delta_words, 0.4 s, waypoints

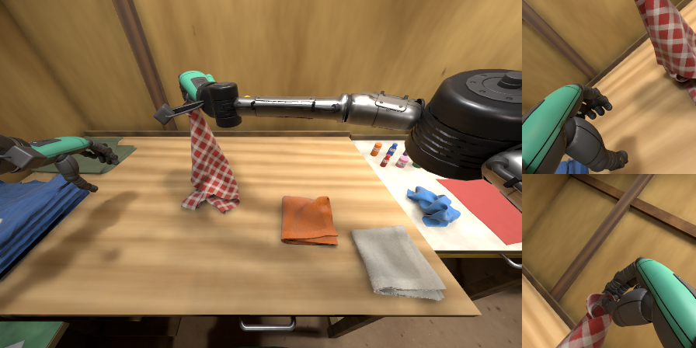R -194 173 486, -40 69 61, -38 -73 57, 0, tips 15 48 121, 20 59 126, 4 55 125, -13 51 122, -28 52 109. L -390 282 322, 2 97 24, -10 24 -97, 65, tips 15 -7 124, 21 -87 125, 4 -87 125, -13 -88 122, -28 -89 109. Base. Head 0 32. Camera 1262, 0 66 75, 100 0 0

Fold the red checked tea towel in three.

R left 3 down 16 away 18 tipaway 0t505524487i500479491m500491495r500500500 L right 0 open 1t500500500i499500500m500500500r500500500l500500500 B500500500 E500500
